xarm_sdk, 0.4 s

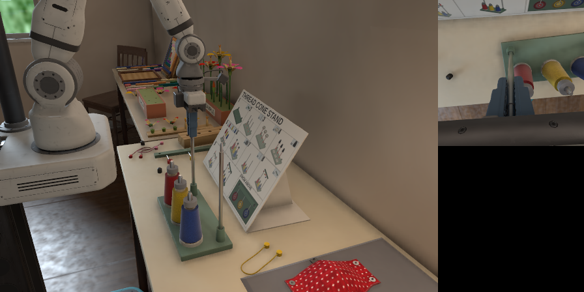R 383 -42 220, 0 0 -100, 0 -100 0, 9. Base. Camera 156 -894 576, 31 86 -41, 94 -34 1
arm.set_servo_cartesian([383.4, -41.6, 220.4, 179.9, 0.2, -0.1])
arm.set_gripper_position(68)
base.move(0.0, 0.0, 0.0)

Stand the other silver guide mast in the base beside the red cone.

arm.set_servo_cartesian([382.5, -41.6, 220.2, 179.9, 0.2, -0.1])
arm.set_gripper_position(184)
base.move(0.1, 0.0, 0.0)
